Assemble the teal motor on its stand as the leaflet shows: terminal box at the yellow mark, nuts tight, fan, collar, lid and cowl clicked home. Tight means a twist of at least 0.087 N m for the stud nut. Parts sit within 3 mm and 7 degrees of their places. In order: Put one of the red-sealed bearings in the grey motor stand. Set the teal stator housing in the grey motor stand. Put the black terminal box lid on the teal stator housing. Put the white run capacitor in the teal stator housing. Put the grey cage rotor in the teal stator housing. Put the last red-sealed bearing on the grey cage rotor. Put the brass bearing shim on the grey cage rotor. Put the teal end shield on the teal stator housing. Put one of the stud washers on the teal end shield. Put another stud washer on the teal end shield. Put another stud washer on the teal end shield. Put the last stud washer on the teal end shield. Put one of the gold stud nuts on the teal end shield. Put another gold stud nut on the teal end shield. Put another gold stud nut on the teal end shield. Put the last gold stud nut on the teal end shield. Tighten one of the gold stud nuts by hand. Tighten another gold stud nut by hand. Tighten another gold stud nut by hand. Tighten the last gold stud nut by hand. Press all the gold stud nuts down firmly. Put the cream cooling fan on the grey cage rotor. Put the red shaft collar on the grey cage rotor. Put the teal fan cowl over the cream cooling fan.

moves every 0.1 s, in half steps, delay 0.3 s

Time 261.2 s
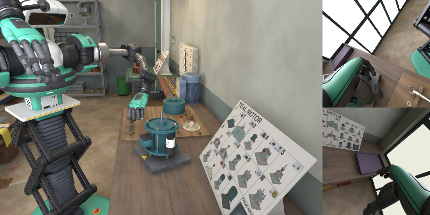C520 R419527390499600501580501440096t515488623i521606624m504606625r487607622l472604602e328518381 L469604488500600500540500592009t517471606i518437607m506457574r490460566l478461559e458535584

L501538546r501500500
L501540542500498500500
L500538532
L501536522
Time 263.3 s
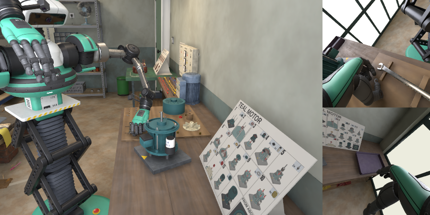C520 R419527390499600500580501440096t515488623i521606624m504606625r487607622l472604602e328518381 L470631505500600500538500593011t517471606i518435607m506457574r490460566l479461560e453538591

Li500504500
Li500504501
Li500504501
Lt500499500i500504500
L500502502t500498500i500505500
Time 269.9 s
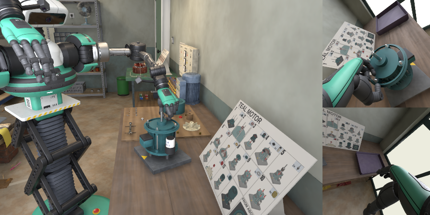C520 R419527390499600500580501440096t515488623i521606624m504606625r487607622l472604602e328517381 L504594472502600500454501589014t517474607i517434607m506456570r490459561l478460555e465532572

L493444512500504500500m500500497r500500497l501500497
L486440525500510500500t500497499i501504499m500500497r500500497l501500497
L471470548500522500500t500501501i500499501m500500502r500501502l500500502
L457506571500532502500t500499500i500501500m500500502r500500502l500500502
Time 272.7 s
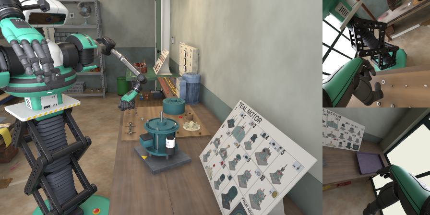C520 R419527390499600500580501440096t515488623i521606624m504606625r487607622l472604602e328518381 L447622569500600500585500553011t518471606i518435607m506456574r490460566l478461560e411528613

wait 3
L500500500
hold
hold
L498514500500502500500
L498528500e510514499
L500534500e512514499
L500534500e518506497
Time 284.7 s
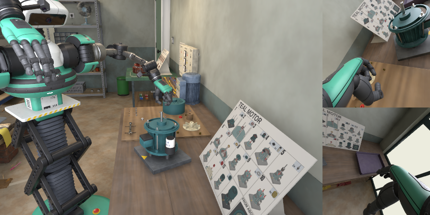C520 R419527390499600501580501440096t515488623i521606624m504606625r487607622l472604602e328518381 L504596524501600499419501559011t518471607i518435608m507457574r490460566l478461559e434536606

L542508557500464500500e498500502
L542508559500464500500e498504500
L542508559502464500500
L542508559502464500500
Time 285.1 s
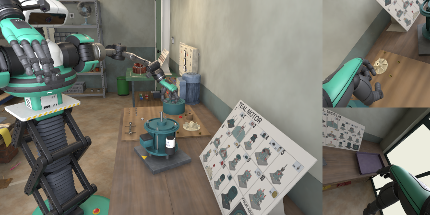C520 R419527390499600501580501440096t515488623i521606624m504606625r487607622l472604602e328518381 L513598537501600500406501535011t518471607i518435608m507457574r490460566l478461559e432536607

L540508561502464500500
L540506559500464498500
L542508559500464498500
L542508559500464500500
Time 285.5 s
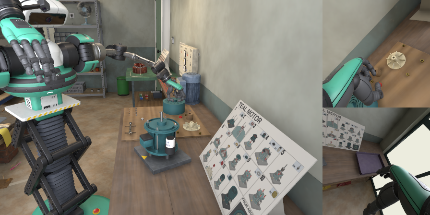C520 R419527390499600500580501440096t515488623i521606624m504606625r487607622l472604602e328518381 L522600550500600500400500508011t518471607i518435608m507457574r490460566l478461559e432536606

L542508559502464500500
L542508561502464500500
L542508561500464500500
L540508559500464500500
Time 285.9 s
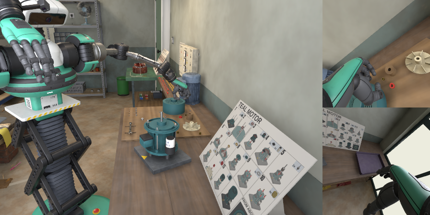C520 R419527390499600500580501440096t515488623i521606624m504606625r487607622l472604602e328518381 L531602563500600500402500480011t518471607i518435608m507457574r490460566l478461559e436535605

L540510559502464498500
L542520561502464498500
L540534559500464500500
L535558548500470500500
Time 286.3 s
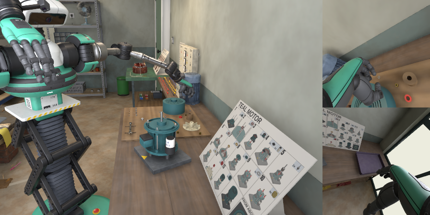C520 R419527390499600500580501440096t515488623i521606624m504606625r487607622l472604602e328518381 L540604577500600499411499454011t518471607i517435608m507457574r490460566l478461559e441534601

L526576538502478500500
L515568521502486500500
L503550508
L498528502
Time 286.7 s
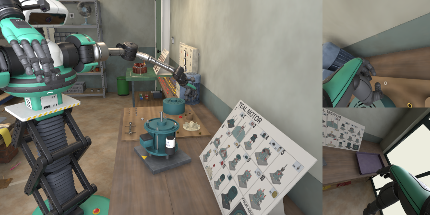C520 R419527390499600500580501440096t515488623i521606624m504606625r487607622l472604602e328518381 L548614588500600499425499434011t518471607i517435608m507457574r490460566l478461559e451534593

L498510500500500498500
hold
L500500500
L500500500
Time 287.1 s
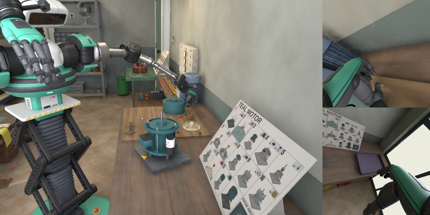C520 R419527390499600500580501440096t515488623i521606624m504606625r487607622l472604602e328518381 L549623590500600500428500431011t518471607i517435608m507457574r490460566l478461559e456536587

L496510496
L492520493
L494528496
L498530498
L500526500
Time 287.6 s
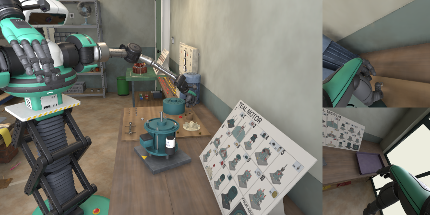C520 R419527390499600500580501440096t515488623i521606624m504606625r487607622l472604602e328518381 L549624590500600500428500431011t518471607i517435608m507457574r490460566l478461559e456536587

L500516500
L498506500
L498506500502500502500
hold
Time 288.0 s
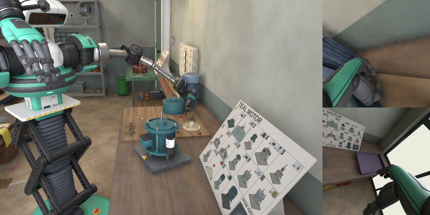C520 R419527390499600500580501440096t515488623i521606624m504606625r487607622l472604602e328518381 L549630589500600500428500431011t518471607i517435608m507457574r490460566l478461559e458538584

hold
L500504500t500498500i500502501
L500502500t500495500i501504501
hold
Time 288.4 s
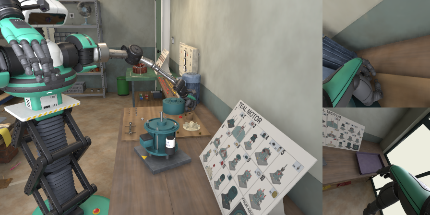C520 R419527390499600501580501440096t515488623i521606624m504606625r487607622l472604602e328518381 L549630589500600501428500431010t518471606i518435607m507457574r490460566l478461559e458538584

Li501504501
Li500504500
Lt500499500i500504500
Lt500498500i500504500
Lt500497500i500504501
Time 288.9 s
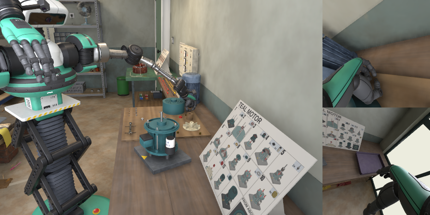C520 R419527390499600500580501440096t515488623i521606624m504606625r487607622l472604602e328518381 L549630589500600501428500431004t518467606i519439607m507457574r490460566l478461559e458538584

Li500504501
Lt500501499i500501500
Lt500498498i500502498m500500498r500500498l501500499
Lm500500497r500500497l501500497
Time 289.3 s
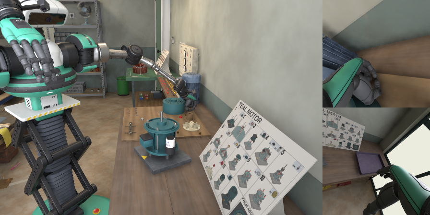C520 R419527390499600501580501440096t515488623i521606624m504606625r487607622l472604602e328518381 L549630589500600501428500431000t518465606i519443607m507457574r490460566l478461559e458538584

Lt500496498i500503499m500500497
L498500498m500500497r500500497
L500494498m500500497r500500497l500500498
L500488500m500500497l500500498
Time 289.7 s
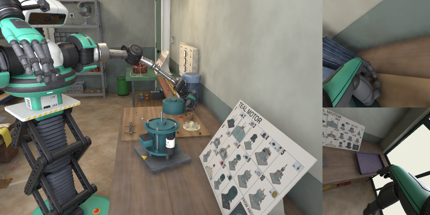C520 R419527390499600501580501440096t515488623i521606624m504606625r487607622l472604602e328518381 L549630589500600501428500431001t518465606i519443607m507457572r490460565l479461558e458538584

L500476500m500500497r500500497l500499498
L500466500
L500460500t501496499i501504498m500500497r500499498l500499498
L500462500
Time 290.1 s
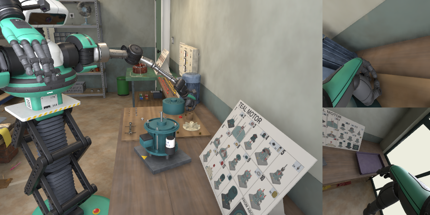C520 R419527390499600501580501440096t515488623i521606624m504606625r487607622l472604602e328518381 L549629589500600501428500431000t517465606i518443608m507457569r490460561l479461555e458538585

L500478500
L500492500m500499499r499499499l500499499
hold
L500500500
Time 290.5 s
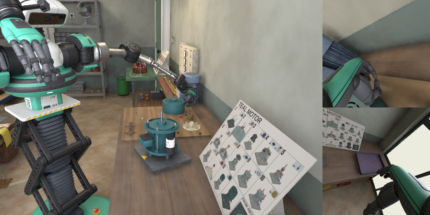C520 R419527390499600500580501440096t515488623i521606624m504606625r487607622l472604602e328518381 L549621589500600501428500431000t518465606i519443608m507456565r490459559l478460553e455536588

L498498498
L497482492500502500500
L493464482500506498500
L485454455498512500500
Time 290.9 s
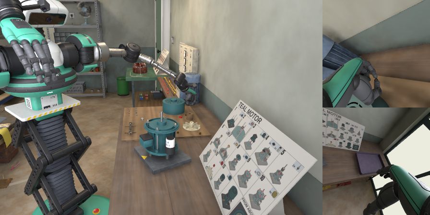C520 R419527390499600500580501440096t515488623i521606624m504606625r487607622l472604602e328518381 L549620589499600501428500431001t518465607i519443608m507456564r490458558l478459552e455536588

L475452430500518500500
L468456414500522500500
L464462407500524500500
L464468405500526500500
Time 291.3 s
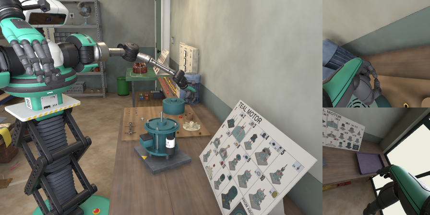C520 R419527390499600500580501440096t515488623i521606624m504606625r487607622l472604602e328518381 L547614584500600500424500434001t518465607i519443608m507456564r490458558l478459552e452534592

L464472403500526500500
L464472403498526502500
L464472403498526502500
L464472405500526500500
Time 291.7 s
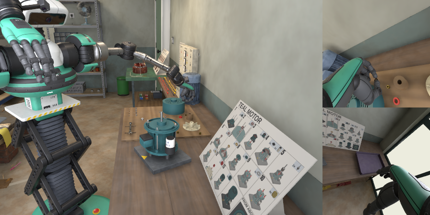C520 R419527390499600501580501440096t515488623i521606624m504606625r487607622l472604602e328518381 L540605565501600501414501449001t518465607i519443608m507456564r490458558l478459552e448533596

L464472405500526500500
L464472403500526500500
L464472405500524502500
Re500500502 L464472405498524502500e524488474
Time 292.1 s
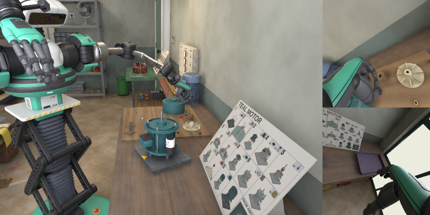C520 R419527390499600500580501440096t515488623i521606624m504606625r487607622l472604602e328518381 L532599544501600501406501467001t518465607i519443608m507456564r490458558l478459552e449533595

L464472405498526500500e528484472
L464470405500526500500e530484466
L464472405500526500500
L466470406500526500500
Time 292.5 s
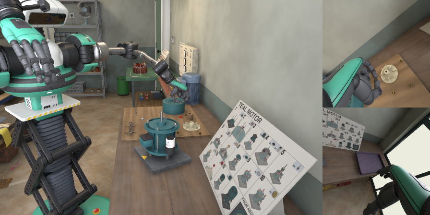C520 R419527390499600501580501440096t515488623i521606624m504606625r487607622l472604602e328518381 L524593522501600500401501485001t518465607i519443608m507456564r490458558l478459552e453532590

L466470406500526500500
L464472405498524500500
L464470405498524500500e527482450
L464472405500526500500e526476446
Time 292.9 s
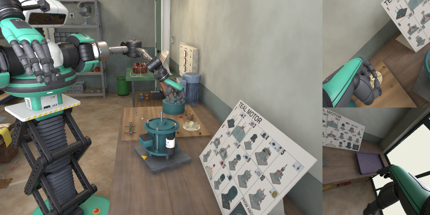C520 R419527390499600501580501440096t515488623i521606624m504606625r487607622l472604602e328518381 L517587501502600500400502505001t518465607i519443608m507456564r490458558l478459552e460529582

L466470406500526500500e524478439
Re496494502 L466472406498526500500e520482437
L464474405498526500500
L464480405498524500500
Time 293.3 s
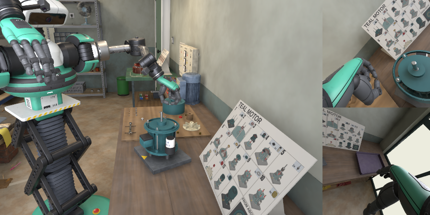C520 R419527390499600500580501440096t515488623i521606624m504606625r487607622l472604602e328518381 L509580480502600500403502524001t518465607i519443608m507456564r490458558l478459552e466525570

L464496407500524500500
L469524418498522500500e510504439
L476552436498518500500e507514450
L486558463498510500500e504518468
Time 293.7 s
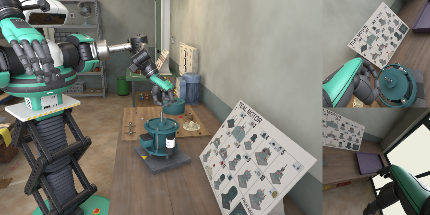C520 R419527390499600500580501440096t515488623i521606624m504606625r487607622l472604602e328518381 L501575459502600499409502542001t518465607i519443608m507456564r490458558l478459552e470521556

L495546488498504500500
L498524500
hold
hold
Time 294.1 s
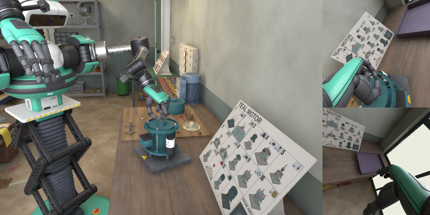C520 R419527390499600501580501440096t515488623i521606624m504606625r487607622l472604602e328518381 L496584445501600499416502554001t518465607i519443608m507456564r490458558l478459552e472524544

L502500500
hold
L500500500
L500500496502500500500
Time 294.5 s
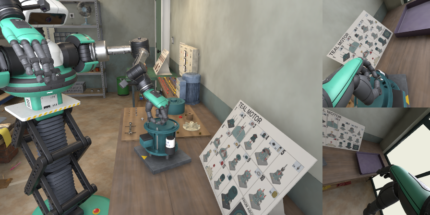C520 R419527390499600500580501440096t515488623i521606624m504606625r487607622l472604602e328517381 L496587445502600499416502554001t518465607i519443608m507456564r490458558l478459552e472525544

L501502490504500500500
L501510488506500500500
L501522492
L500528498
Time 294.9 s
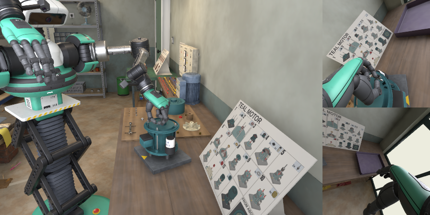C520 R419527390499600500580501440096t515488623i521606624m504606625r487607622l472604602e328517381 L496587444502600499416502554001t518465607i519443608m507456564r490458558l478459552e472525543

L498528502
L500520502r500499499
L502512500t500497499i500501500
Lt500499500i500500501m500500501
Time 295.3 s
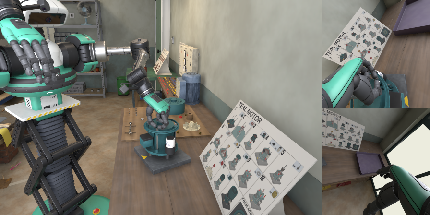C520 R419527390499600501580501440096t515488623i521606624m504606625r487607622l472604602e328517381 L496591442501600502416500554000t518464606i519445607m507456564r490458558l478459552e472526540

Lt500498499r500500501l501501501
Li500501500
L502498500t500497499i500502500
L502490500r500500499
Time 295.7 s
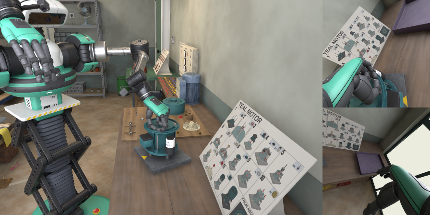C520 R419527390499600500580501440096t515488623i521606624m504606625r487607622l472604602e328517381 L496594443502600501416500554000t518463606i519446606m507456565r490458558l478459553e472528539

L502480500t500496499m500500499l500499499
L502474502t500495498i500502499
L502476506
L501478510i500502499
L501486510
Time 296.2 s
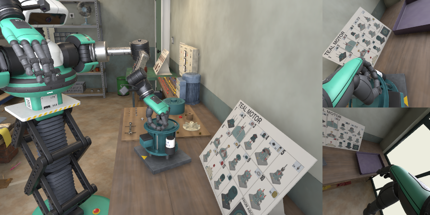C520 R419527390499600501580501440096t515488623i521606624m504606625r487607622l472604602e328518381 L496591443501600502416500554000t518464606i519447607m507456565r490458558l478459552e472527540

hold
hold
hold
L499490508e499490510
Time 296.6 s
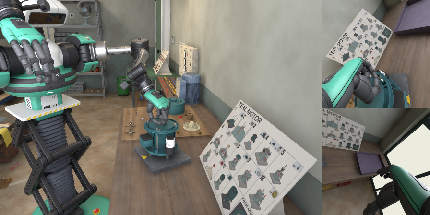C520 R419527390499600501580501440096t515488623i521606624m504606625r487607622l472604602e328517381 L496588445501600502416500554000t518460605i519448606m507456564r490458557l478459552e472526542

L499480516t500499500i500500501m500500501r500500501l501500501e499486518
L499476518m500500502l501501502e499490520
L501476516m500500503r500501502e497488514
L499484508i500501499e497492508
Lt500497499i500503498
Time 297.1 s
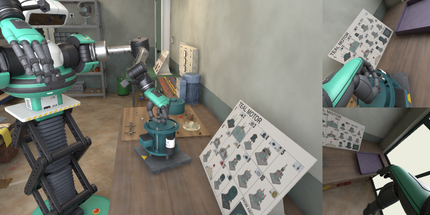C520 R419528390499600501580501440096t515488623i521606624m504606625r487607622l472604602e328518381 L496586446501600501416500554000t518460605i519448607m507456564r490458558l478459552e472524544

L498506502m500500499r500499499l500500499
Lt500499500i500501500
Lm499500500l500499500
Lr500500501l500500501
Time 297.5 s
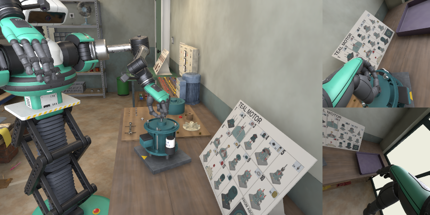C520 R419527390499600500580501440096t515488623i521606624m504606625r487607622l472604602e327517381 L496582448501600502416500554000t518460605i519448607m507456567r490459560l479460554e472522546

L500498500500502500500t500500499i500500499m500500502
L500500498500508500500t500504500i499495500m500501503r500502503l500500502
L500502494500516500500t500509502i499489501m500501505r500501504l500500503
L503502492498522500500t500510502i498488501m500499504r500500504l501501505
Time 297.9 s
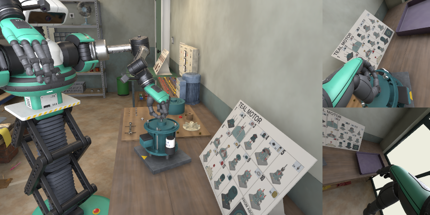C520 R420527390499600501580501440096t515488623i521606624m504606625r487607622l472604602e327517381 L496583448501600502416500554000t518460606i519448607m506456567r490458559l478459554e472523546

L505504492498528500500t500508501m500499503r500499503l501502503
L503504492498530502500m500500502r500500502l501501503
L503502490498530502500m500500502
L503502490498532500500r500501501l500500501
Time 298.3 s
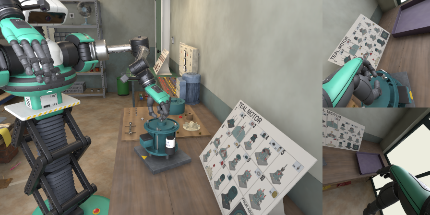C520 R419527390499600501580501440096t515488623i521606624m504606625r487607622l472604602e327517381 L497583447501600501422500563005t518467607i518439608m506457571r490459563l478460557e472523547

L503504490500530500500m500500501r500501501
L503504490500528502500
L503504492498524502500
L502502494498518500500
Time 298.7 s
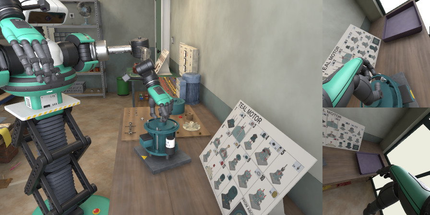C520 R419527390499600500580501440096t515488623i521606624m504606625r487607622l472604602e327517381 L497584445501600500439500579011t518471607i517435608m506456573r490459565l479461560e472525548

L500500498500512500500
L500500498
L500500500
hold
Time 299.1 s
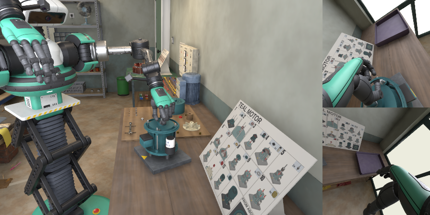C520 R419527390499600501580501440096t515488623i521606624m504606625r487607622l472604602e327517381 L498585443500600500455500589011t518471607i517435608m506456574r490460566l479461560e472527548

hold
L498512502
L498526502
L498534500e502508494
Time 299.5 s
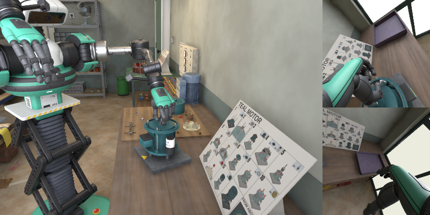C520 R419527390499600501580501440096t515488623i521606624m504606625r487607622l472604602e327517381 L498585443500600500457500590011t518471607i517435608m506456574r490460566l479461560e472527548

L500534500e502508494
L500528500e500506500
L500514500
L498508502
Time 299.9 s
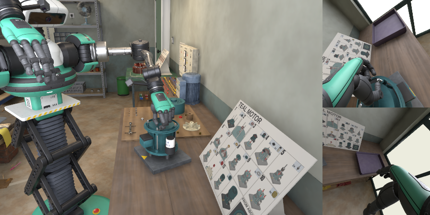C520 R419528390499600501580501440096t515488623i521606624m504606625r487607622l472604602e328517381 L498591443500600500457500590011t518471607i517435608m506456574r490460566l479461560e472528547

hold
hold
hold
Lt500497500i500503500
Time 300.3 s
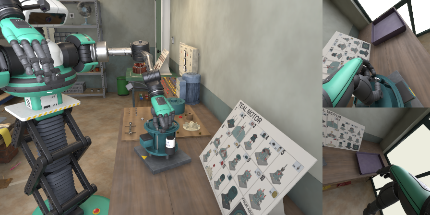C520 R419527390499600500580501440096t515488623i521606624m504606625r487607622l472604602e328517381 L498594443500600500457500590011t517471606i517435608m506456574r490460566l479461560e472529547

L500502500t500495500i501505500
hold
Li501505500
Li500505500
Lt500499500
Lt500498500i500504501
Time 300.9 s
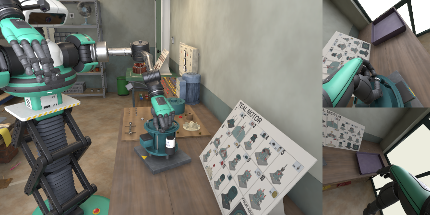C520 R419527390499600501580501440096t515488623i521606624m504606625r487607622l472604602e328517381 L498594443500600500457500590005t517467606i518439608m506456574r490460566l479461560e472529547

Lt500497500i500504501
Lt500501500i500501500
Lt501498498i501502498m500500499r500500499l500500499
Lt501497497i501503497m500500497r500500497l501500497
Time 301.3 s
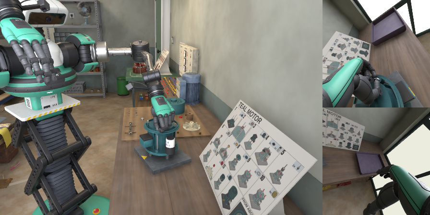C520 R419527390499600500580501440096t515488623i521606624m504606625r487607622l472604602e328517381 L498594443500600500457500590001t517466606i519443607m506456574r490460566l479461560e472529547

Lt501495498
Lt500496499i500503499m500500497r500500497
L498500500m500500497r500500497l501500497
L498494500m500500497
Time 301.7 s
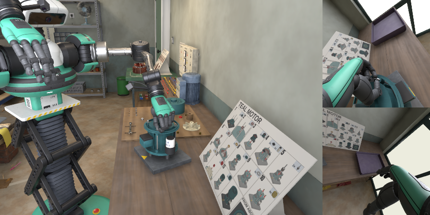C520 R419527390499600501580501440096t515488623i521606624m504606625r487607622l472604602e328517381 L498594443500600500457500590001t518466606i519444607m507456573r490460565l479461559e472529547

L500486500i501504499m500500497r500500497
L500474500m500500497l500499498
L500466500
L500462500t500495498m500500497r500499498
